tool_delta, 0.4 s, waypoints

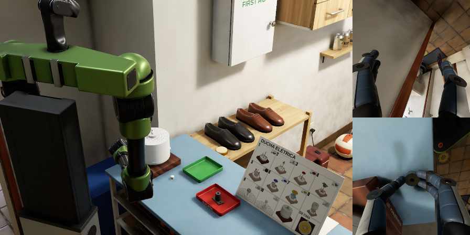R -217 1252 1589, 0 100 0, -83 0 -55, 23, tips 0 -20 145, 12 19 146, -12 20 147. L -855 1017 1924, -21 88 43, -37 33 -87, 126, tips 0 75 145, 12 -74 147, -12 -74 147. Base. Camera 2129, -1 49 87, 100 2 0

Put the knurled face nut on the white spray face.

R500500497500500500485t500509497i500494498m500490497 L500500500500500500500 B500500500
